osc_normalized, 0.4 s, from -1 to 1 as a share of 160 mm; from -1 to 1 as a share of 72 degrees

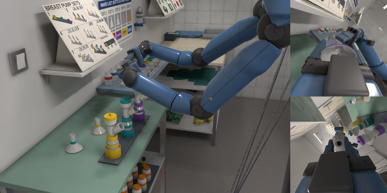R 687 -147 1080, 12 98 -17, -34 -12 -93, 36. L 682 -135 1078, 42 -90 -7, -79 -40 47, 80. Base. Camera 190 1126 1485, 28 -88 -39, -95 -30 -2

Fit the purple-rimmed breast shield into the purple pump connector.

[-0.014, -0.213, -0.019, -0.082, -0.091, 0.001, 0.24, -0.157, 0.199, -0.014, 0.051, 0.015, 0.061, -0.57, 0.000, 0.000, 0.000]
